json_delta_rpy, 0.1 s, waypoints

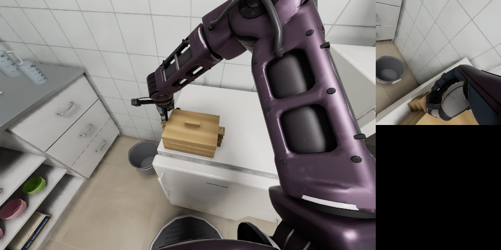R 516 17 112, -15 1 -99, 99 -4 -15, 22, tips 13 19 104, 20 54 105, 5 54 105, -8 35 48, -18 35 43. Base. Camera 127 -13 512, 63 -11 -77, -17 -99 0

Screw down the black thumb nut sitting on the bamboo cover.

{"arm": {"position": {"x": -1.6, "y": 0.6, "z": 0.4}, "rotation": {"roll": 0.0, "pitch": -0.2, "yaw": -31.4}, "grip": 0.10, "thumb": {"thumb_x": 1.0, "thumb_y": 13.7, "thumb_z": -3.5}, "index": {"index_x": -1.1, "index_y": -7.8, "index_z": -2.1}, "middle": {"middle_x": 0.4, "middle_y": -4.7, "middle_z": -1.6}, "ring": {"ring_x": 0.0, "ring_y": 0.2, "ring_z": -0.2}, "little": {"little_x": 0.3, "little_y": 0.1, "little_z": 0.3}}, "base": {"forward": 0.2, "left": 0.0, "turn_left": 0.0}}
